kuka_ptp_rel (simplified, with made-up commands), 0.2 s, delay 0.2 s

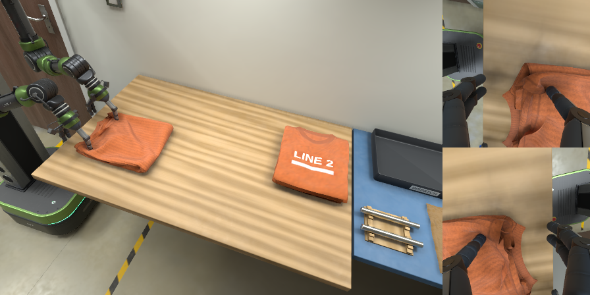R joints -21 1 110 -17 -77 -154, 496 -95 31, -3 0 -100, -99 12 3, 101, tips 0 -60 145, 12 58 147, -12 59 147. L joints -20 1 111 -13 -75 -159, 497 92 31, -3 0 -100, 100 2 -3, 100, tips 0 59 146, 12 -58 147, -12 -58 147. Torso joints 600. Base. Camera 1239 -688 843, -16 67 -72, 96 29 6

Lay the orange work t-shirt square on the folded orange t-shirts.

R: PTP_REL {A1 0.13, A2 -0.10, A3 -0.08, A4 0.06, A5 0.20, A6 -0.07}
R: GRIP(100.6)
R: SET_thumb({thumb_x 0.0, thumb_y 1.0, thumb_z -0.3})
L: PTP_REL {A1 0.11, A2 0.01, A3 -0.19, A4 0.05, A5 0.20, A6 -0.06}
L: GRIP(100.4)
